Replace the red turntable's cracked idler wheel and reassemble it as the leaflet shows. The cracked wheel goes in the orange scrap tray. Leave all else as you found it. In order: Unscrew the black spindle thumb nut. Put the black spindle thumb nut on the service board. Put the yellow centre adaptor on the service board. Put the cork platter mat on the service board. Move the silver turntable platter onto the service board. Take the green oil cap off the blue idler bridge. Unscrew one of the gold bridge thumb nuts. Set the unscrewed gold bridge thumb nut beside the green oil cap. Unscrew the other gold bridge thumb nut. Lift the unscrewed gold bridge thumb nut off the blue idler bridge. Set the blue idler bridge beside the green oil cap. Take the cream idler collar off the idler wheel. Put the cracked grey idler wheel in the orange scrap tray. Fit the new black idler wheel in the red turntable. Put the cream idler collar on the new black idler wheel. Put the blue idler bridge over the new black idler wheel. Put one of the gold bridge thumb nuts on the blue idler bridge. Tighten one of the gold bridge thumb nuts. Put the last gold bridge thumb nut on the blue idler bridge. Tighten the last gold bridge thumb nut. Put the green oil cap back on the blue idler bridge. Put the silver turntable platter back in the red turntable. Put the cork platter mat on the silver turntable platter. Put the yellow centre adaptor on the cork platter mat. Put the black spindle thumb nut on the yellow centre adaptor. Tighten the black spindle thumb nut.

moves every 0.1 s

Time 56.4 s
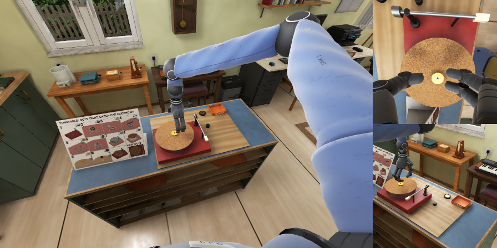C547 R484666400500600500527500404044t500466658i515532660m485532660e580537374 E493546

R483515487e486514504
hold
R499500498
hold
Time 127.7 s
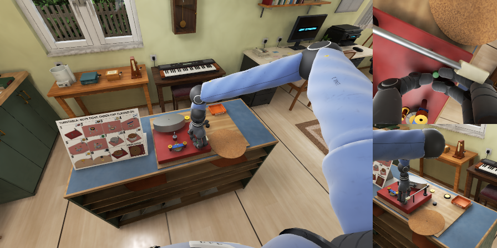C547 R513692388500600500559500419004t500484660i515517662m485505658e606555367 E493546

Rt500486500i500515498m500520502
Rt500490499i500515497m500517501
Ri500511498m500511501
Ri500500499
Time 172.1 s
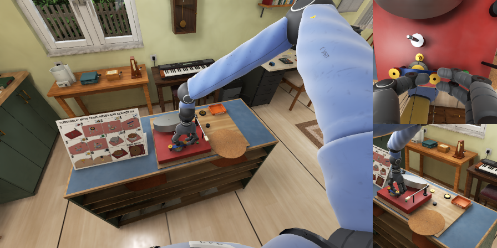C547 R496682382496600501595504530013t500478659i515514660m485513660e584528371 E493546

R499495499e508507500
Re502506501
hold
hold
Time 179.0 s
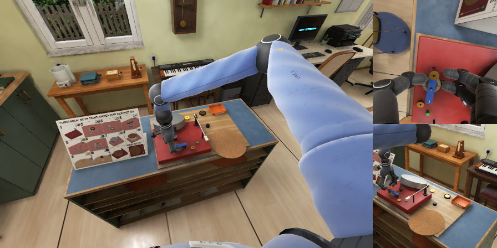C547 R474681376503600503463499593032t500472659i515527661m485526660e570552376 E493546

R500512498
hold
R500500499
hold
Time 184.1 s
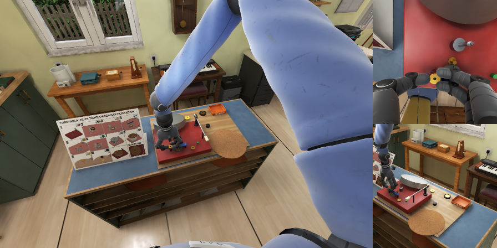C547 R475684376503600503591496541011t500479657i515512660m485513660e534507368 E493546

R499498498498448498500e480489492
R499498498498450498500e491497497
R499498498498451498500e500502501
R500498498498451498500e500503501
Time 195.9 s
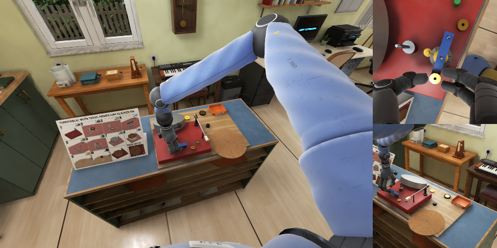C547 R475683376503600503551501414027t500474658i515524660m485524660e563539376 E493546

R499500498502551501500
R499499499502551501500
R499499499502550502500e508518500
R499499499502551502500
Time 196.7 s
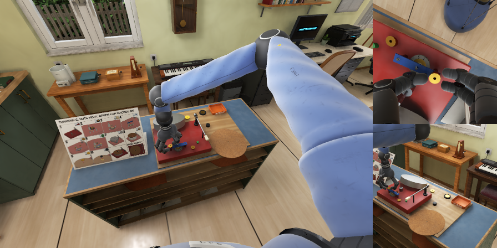C547 R475682376503600503416504445027t500474658i515524660m485524660e569549376 E493546

R500499499502549502500e508515500
R500500499502551502500
R498499499502551502500
R499501498502551501500e506519499
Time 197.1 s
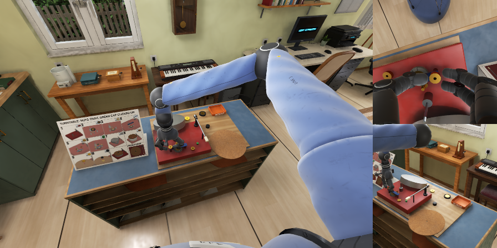C547 R474685375503600503401502516027t500474658i515524660m485524660e571558376 E493546

R499498499502549501500
R499498499502549501500e506513499
R499499499502549502500
R500499499502549502500e504513499
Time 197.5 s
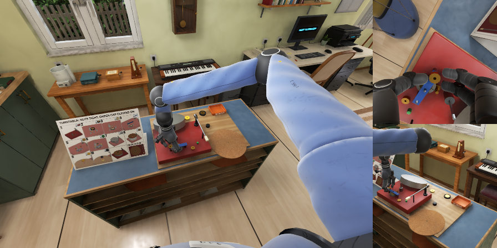C547 R475684376503600503437500578027t500474658i515524660m485524660e573563376 E493546

R499499499502538501500
R499499499501519500500
hold
hold
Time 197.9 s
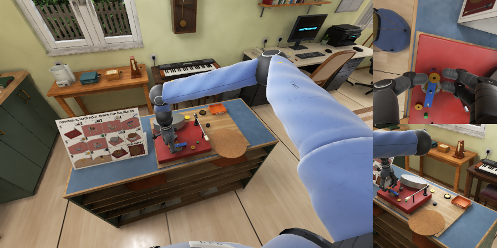C547 R475683376503600503459499591027t500474658i515524660m485524660e574564376 E493546

hold
R499500498t500505500i500495500m500495500e500498500
Re497491501
R498500499i500495500m500495500e498489501
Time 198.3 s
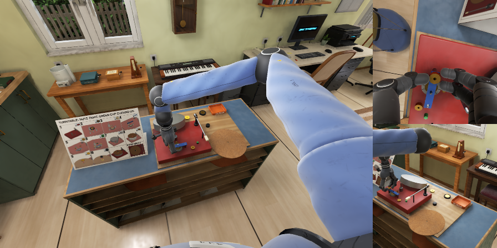C547 R474683375503600503459499591021t500477659i515521660m485521660e573562376 E493546

R499500499500499500500t500498500i500495500m500495500e496489501
R499499500500498500500i500495500m500495500
R499500500500494500500i500495500m500495500
R499499499499478499500i500495500m500495500
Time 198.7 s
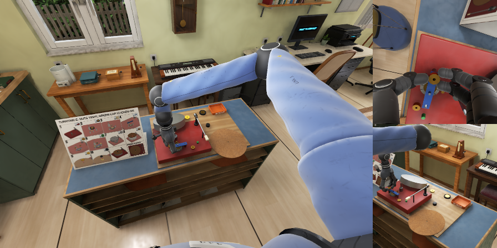C547 R474683376503600503452499588017t500475659i515515660m485515660e572558376 E493546

R500498499498461499500i500495500m500495500e497490501
R499498498498452498500t500503499i500499499m500499499
R499499498498450498500t500506498i500497498m500499498e495485501
R499499498498448498500t500509497i500494496m500497498
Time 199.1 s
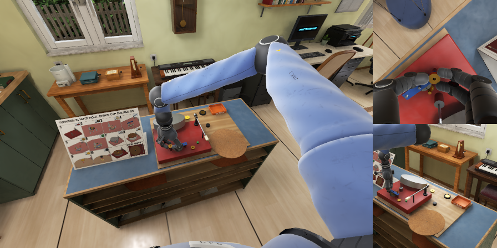C547 R474684376503600503407502536014t500477658i515514661m485513659e569553376 E493546

R500498498498449499500t500509496i500493496m500496497e496484500
R500498499498450499500t500509497i500492496m500494498
R499498499499451498500i500491496e497494500
R499499499499453498500
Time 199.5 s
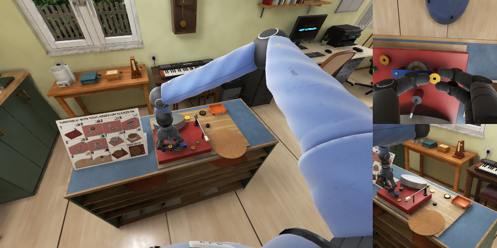C547 R474684376503600503406504466013t500478659i515516661m485511659e568548377 E493546

R500498498498452498500t500508496i500489494
R500498498498451498500e494486500
R501499498498449498500
R500499499499449498500e490483499
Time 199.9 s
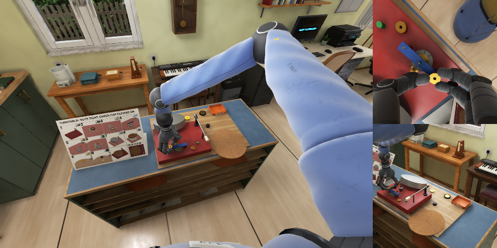C547 R474684375503600502452503412012t500478659i515514660m485511659e565544376 E493546

R500499499499448498500t500509496i500490495
R500498499499449498500
R500498499498449498500e489481498
R500499499498448498500
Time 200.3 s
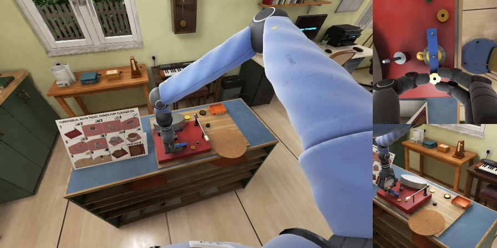C547 R474683375503600503525502403012t500479659i515514661m485511659e560535376 E493546

R500498500498448498500
R500498500498449498500e488482497
R500498500498449498500
R500499500498449499500
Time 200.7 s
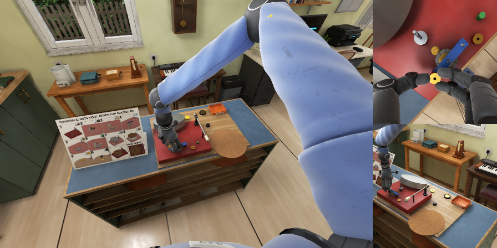C547 R475683375504600503585498447012t500479659i515514661m485512660e555527375 E493546

R500498500498449499500e487483496
R500498500499449498500
R499498500499449498500
R499498500498449498500e485484495
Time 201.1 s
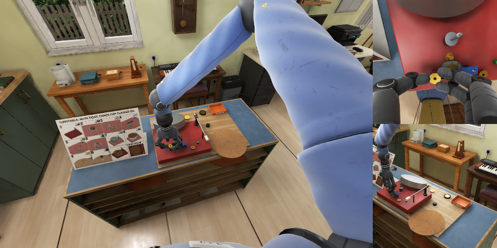C547 R475683375503600503598496519011t500479658i515514661m485512660e548519373 E493546

R499498500498449499500e481482493
R499499500498449499500
R499498500498448498500
R499498500498449498500
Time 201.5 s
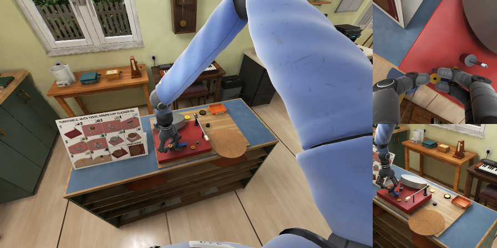C547 R475683375503600503558496581012t500479658i515514661m485512660e540511370 E493546

R498498500499450498500e479485492
R498498500499451499500
R498498499499465499500
R498499499499485499500
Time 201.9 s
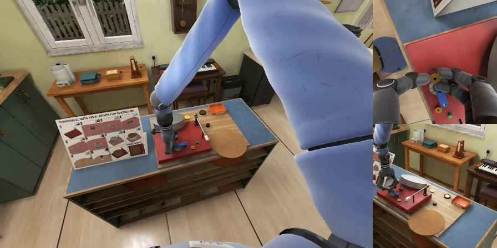C547 R475683375503600503504497600012t500479659i515514661m485512660e533505367 E493546

Ri500489494m500495498
hold
Rt500507497i500490495
R498498499500502500500t500503499i500496498m500498499
R499498499500503500500t500499500i500501500m500501500e510508505
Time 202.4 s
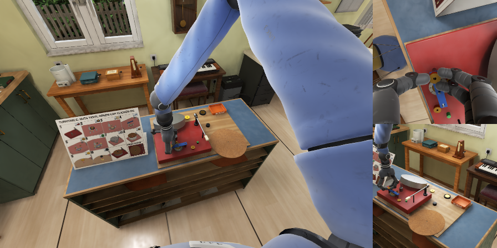C547 R475683375503600502504497600012t500478659i515514661m485512661e533505366 E493546

R499498498501511501500t500498500i500502500m500502500e524519511
R499498498501522501500t500497499i500503499m500503499e536530515
R499498499502535501500t500496499i500504499m500504499e534532514
R499499499502545501500t500494500i500509499m500510499
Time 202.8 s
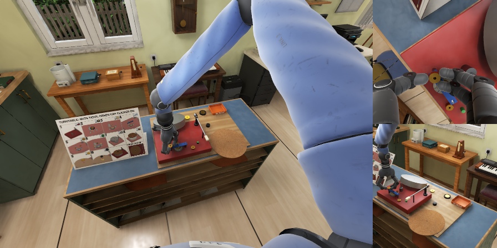C547 R475683375503600503533496594019t500475658i515518661m485516660e545514371 E493546

R498499499502549501500t500498500
R498499498502550501500t500501500i500504500m500506500
R499499498502550501500e515519505
R499499499502551502500
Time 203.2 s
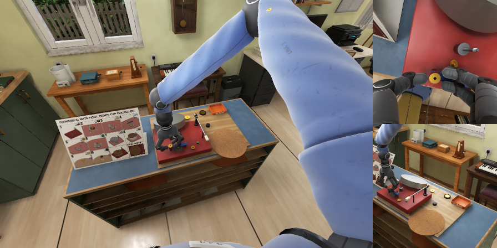C547 R475682375503600503592496540028t500474658i515525660m485524660e552522374 E493546

R500500499502552502500
R500499499502551502500e514520504
R499499499502550501500
R498499499502551501500
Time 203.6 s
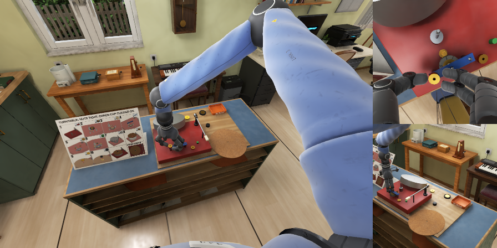C547 R475682375503600503594498466028t500474658i515525660m485524660e558530375 E493546

R498500498502551501500
R499499499502551501500e510518502
R499499499502551502500
R499499499502550502500
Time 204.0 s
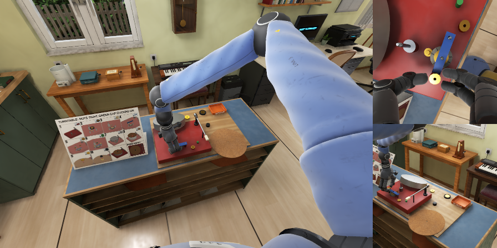C547 R475682375503600503545501411028t500474658i515525660m485524660e563537376 E493546

R499499499502551501500e510519502
R499499499502551501500
R499499499502548501500e507515501
R499500499502545501500
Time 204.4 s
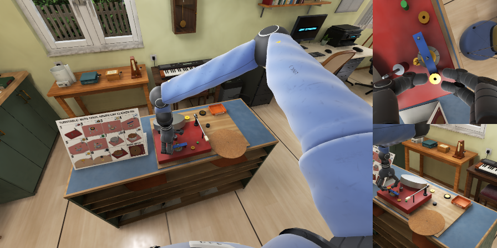C547 R475683376503600503476503403028t500474658i515525660m485524660e567546376 E493546

R499499499502545501500e502507500
R499499498502547501500e502506500
R499498499502550501500
R499498499502551502500
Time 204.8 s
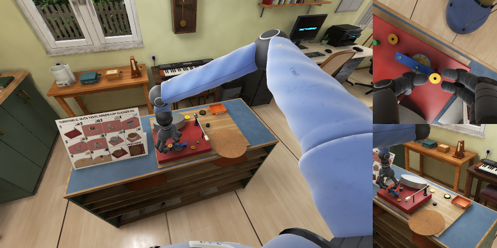C547 R475682376503600503419504442028t500474658i515525660m485524660e569549377 E493546

R499500499502550502500e508516500
R500500499502551502500
R498499499502551501500
R499500498502551501500e506518499
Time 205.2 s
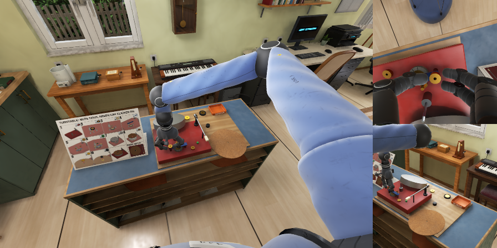C547 R474683376503600503401503514028t500474658i515525660m485524660e571557376 E493546

R499498499502549502500
R499499499502548502500e505513499
R500500499502549501500
R499499499502549501500
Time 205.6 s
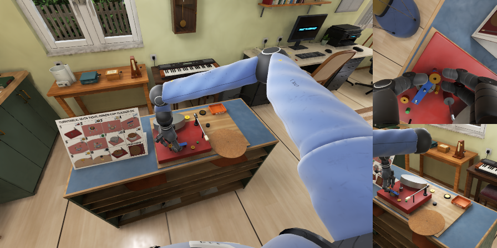C547 R475683376503600503435500576028t500474658i515525660m485524660e573562376 E493546

R498498499502541501500e503510499
R499499499501522501500
R499499498500507500500
R499499498
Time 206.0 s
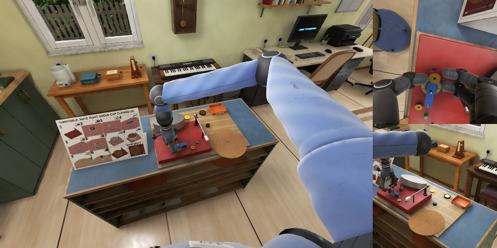C547 R475683376503600502460499591028t500474658i515525660m485524660e574565376 E493546

hold
Rt500507500i500495500m500495500
R499500499e500496500
Rt500502500i500495500m500495500e497491501
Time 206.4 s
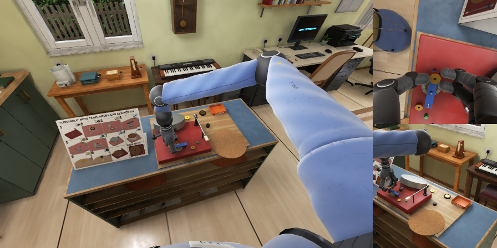C547 R475684375503600502459499591021t500478659i515521660m485521660e573564376 E493546

Rt500498500i500495500m500495500
R499500500500499500500i500495500m500495500
R499498500500497500500t500499500i500495500m500495500
R500500499500489500500i500495500m500495500
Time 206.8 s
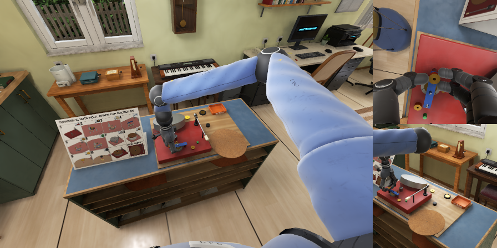C547 R474683376503600503456499590017t500476659i515515660m485515660e573562376 E493546

R499499499499472499500i500495500m500495500
R499499498499458498500t500503499i500499499m500499499e496490501
R499499498499452498500t500506497i500497497m500499498
R500498498498451498500t500509496i500495496m500497497e496486501
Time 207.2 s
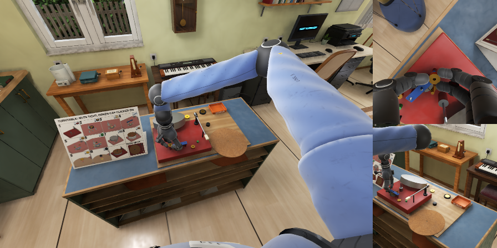C547 R474681376503600503413501548014t500477658i515514660m485514660e571556376 E493546

R500498498498451498500t500509496i500493496m500495497
R499498499498450498500i500492497m500494498e496484501
R499498499498449499500
R499498499498449498500e494485500
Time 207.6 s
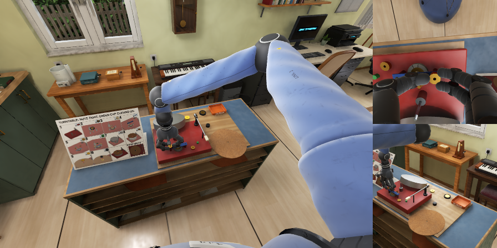C547 R474683376503600503403503477012t500478658i515514660m485513660e569551376 E493546

R500498499498449498500t500508496i500492496
R500498499498449498500e494485500
R500498499498449498500
R500498499498449498500e491482500
